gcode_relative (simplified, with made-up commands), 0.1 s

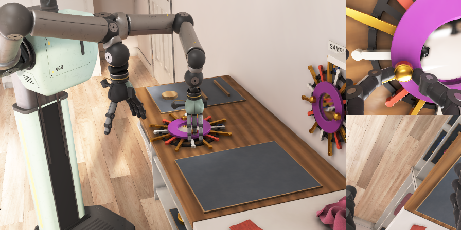R 479 -74 269, 0 0 -100, 0 100 0, 126, tips 0 -75 145, 23 74 147, 0 74 147, -23 74 147. L 458 343 51, 0 -1 -100, -62 78 -1, 20, tips 0 20 144, 23 -77 145, 0 -18 146, -23 -78 145. Base. Camera 1491 -1001 939, -59 68 -43, 77 63 -4

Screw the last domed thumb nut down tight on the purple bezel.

T2 G91 G1 X0.0 Y0.0 Z0.0 A0.2 B-0.4 C-11.5 S4.9
